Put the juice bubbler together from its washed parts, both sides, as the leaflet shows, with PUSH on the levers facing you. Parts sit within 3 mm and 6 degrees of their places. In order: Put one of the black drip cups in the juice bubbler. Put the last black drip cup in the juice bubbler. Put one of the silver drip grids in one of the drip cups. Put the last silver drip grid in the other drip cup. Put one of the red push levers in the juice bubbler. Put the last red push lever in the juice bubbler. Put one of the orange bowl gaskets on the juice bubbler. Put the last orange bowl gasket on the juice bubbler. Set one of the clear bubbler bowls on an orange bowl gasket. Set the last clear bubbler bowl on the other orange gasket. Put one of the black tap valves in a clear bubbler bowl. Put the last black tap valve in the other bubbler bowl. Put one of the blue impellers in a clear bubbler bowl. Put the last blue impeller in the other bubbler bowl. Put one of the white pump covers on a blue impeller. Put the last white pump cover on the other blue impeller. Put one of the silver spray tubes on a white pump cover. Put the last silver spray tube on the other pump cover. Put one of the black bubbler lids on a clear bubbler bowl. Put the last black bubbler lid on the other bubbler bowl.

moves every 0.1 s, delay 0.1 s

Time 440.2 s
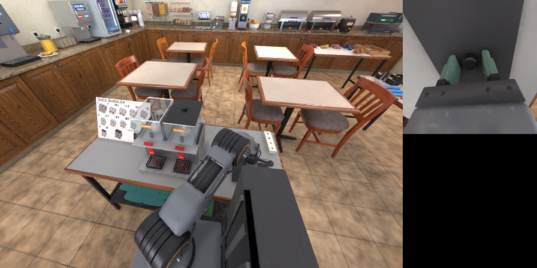C542 R574692375520598495481499402046e523585330 E417543

R500500500500500500460
R500500500500500500460
R500500500500500500460
R500500500500500500460
R500500500500500500465
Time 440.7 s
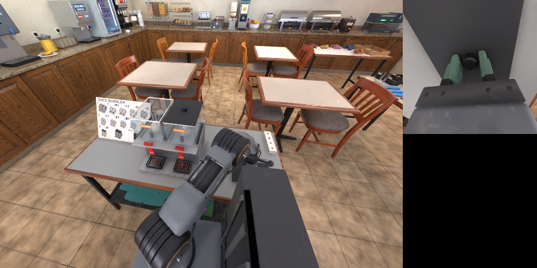C542 R574692375520598495481499402028e523585330 E417543

hold
R500499500
R500494500
R500488500
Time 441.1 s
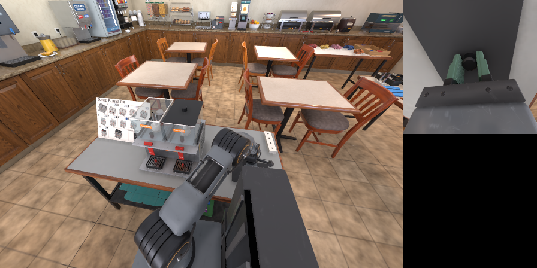C542 R574691375520598495481499402027e523585330 E417543

R500486500
R500487500
R500492500
hold
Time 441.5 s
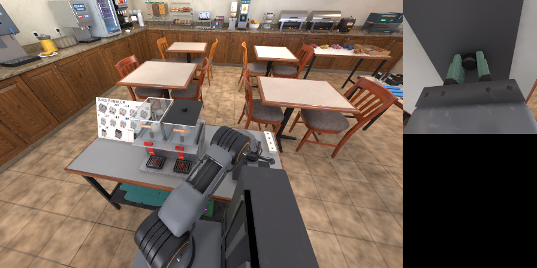C542 R574686375520598495481499402027e522582329 E417543

hold
R499486501
R497470502500499500500
R491455504500496501500
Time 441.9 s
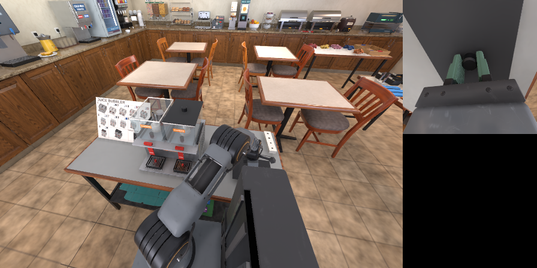C542 R574680375520598496482499402027e521578327 E417543

R484447507500494503500
R478443510500493503500
R474443512500491504500
R471444513500490505500
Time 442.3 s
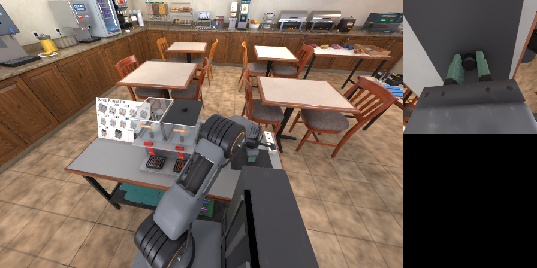C542 R565657379516599498493499400027e512564323 E417543

R471445513500489505500
R470446513500489505500
R470445512499489505500
R469445511499489504500
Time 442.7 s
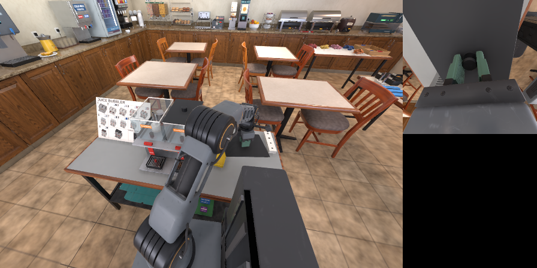C542 R553633385510600500509499400027e503555318 E417543

R468446511500488504500
R465448512499488504500
R461450513499487504500
R456455515499485502500
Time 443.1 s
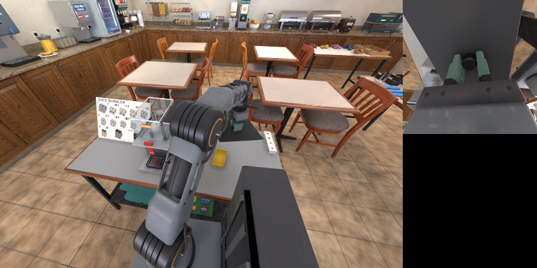C542 R537611390504600500527499404027e496551315 E417543

R452461515500484501500
R448468517500484500500
R446474518500483500500
R443481519501482499500
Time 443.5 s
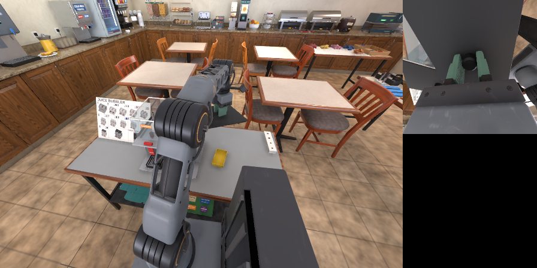C542 R516596397504600501550499413027e488549316 E417543

R442487519502482498500
R441492519503482497500
R440495520503483497500
R440497520503483497500
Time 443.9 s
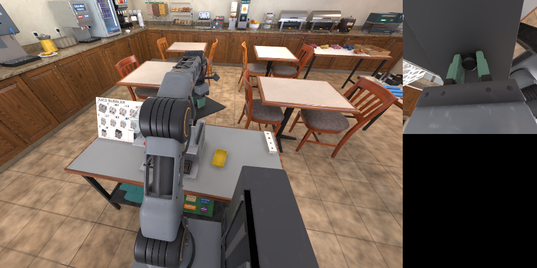C542 R490592405507600506571499430027e479549318 E417543

R440498519504482498500
R441498518504482498500
R440499517504482498500
R439504517503482499500
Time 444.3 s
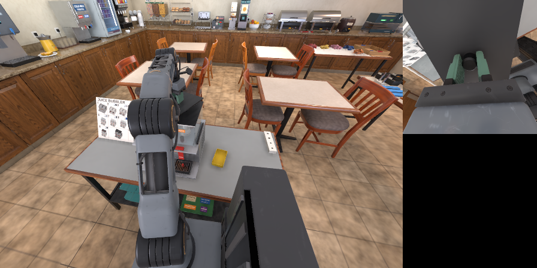C542 R464592413509599513587499451027e470553323 E417543

R441509517503482499500
R446515516503483499500
R451519514502485500500
R466520510501489501500
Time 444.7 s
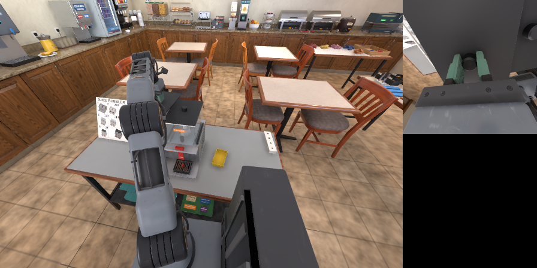C542 R440598420506598518597499475027e460560330 E417543

R480518506501493500500
R492511503501497500500
hold
hold
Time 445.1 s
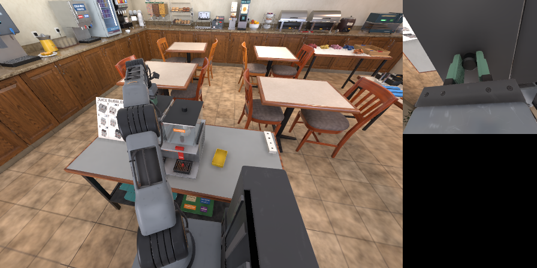C542 R435603422505598520598499481027e458563331 E417543

hold
R500499499
hold
R500498500499500499500
R500496499496500497500
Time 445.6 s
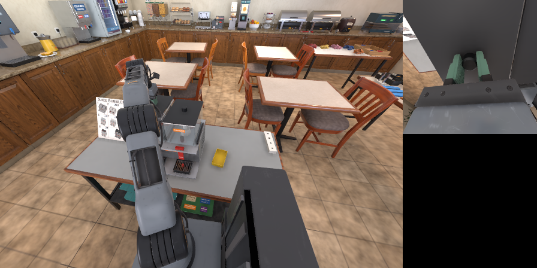C542 R435603422505598519598499481027e458563332 E417543

R499498499496500497500
R499502499497500498500
R499504501
R498503503
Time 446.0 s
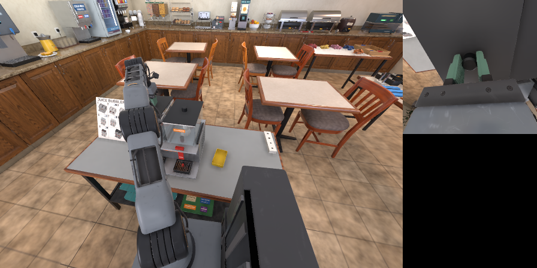C542 R434603422508599515598495481027e456567335 E417543

R498503503501500500500
R499504501503500502500
R500506500504500503500
R501506499503500503500
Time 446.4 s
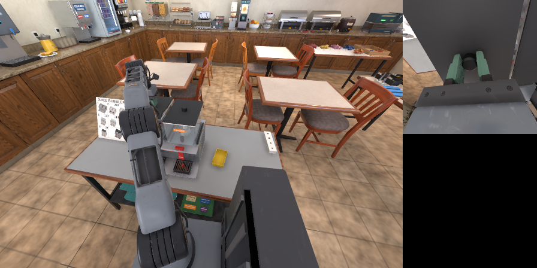C542 R434606422505598518598498481027e457565333 E417543

R501504499502500502500
R501501499
hold
hold
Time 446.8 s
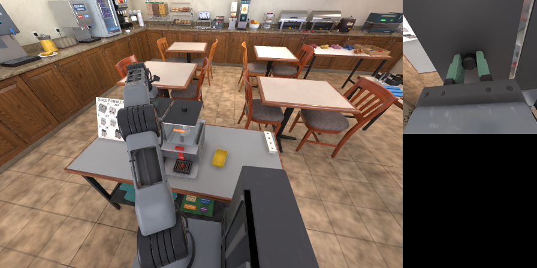C542 R434607422504598520598500481027e458563331 E417543

R500500500500500500510
hold
hold
hold
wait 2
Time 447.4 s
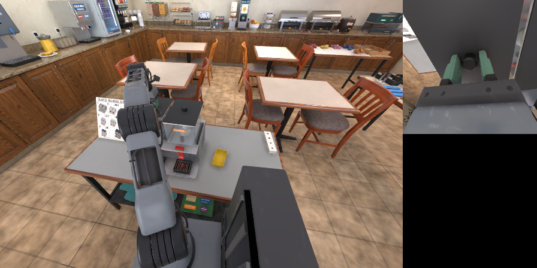C542 R434607422504598520598500481037e458563332 E417543

R500498500
R500487500
R500475500
R503477492
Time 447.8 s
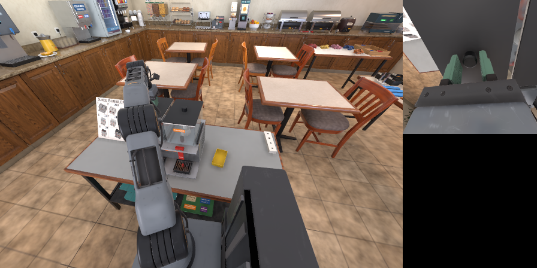C542 R434600422504598520598500481037e458563332 E417543

R507486482500500500533
R512487468
R516485457
R518483452
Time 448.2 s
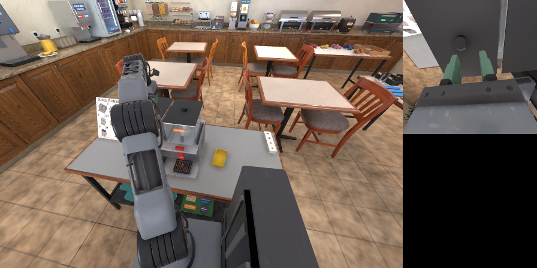C542 R439595410504598520598500481042e462551319 E417543

R517482454499500500500
R514485462
R511489471
R506494484
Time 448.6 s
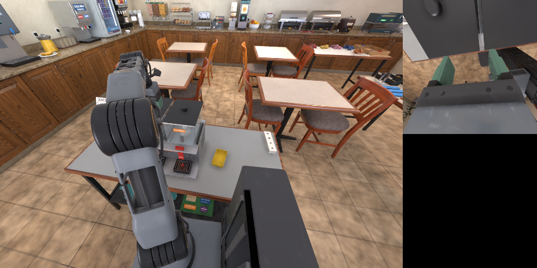C542 R445589393504598520598500481070e468542302 E417543

hold
hold
hold
hold
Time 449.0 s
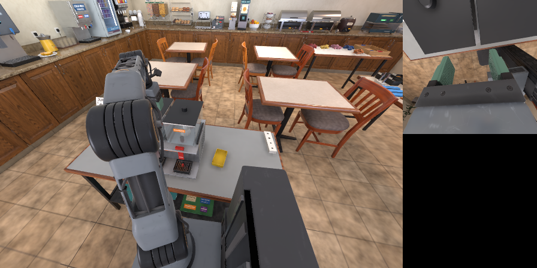C542 R446588392504598520598500481070e468541301 E417543

hold
hold
hold
hold
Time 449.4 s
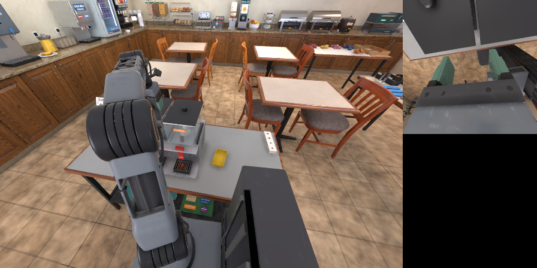C542 R446588392504598519598500481070e468541301 E417543

hold
hold
hold
hold
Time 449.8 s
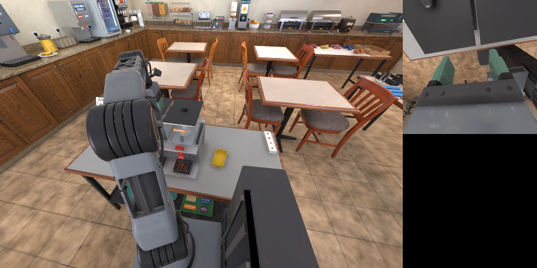C542 R446588392504598519598500481070e468541301 E417543

done
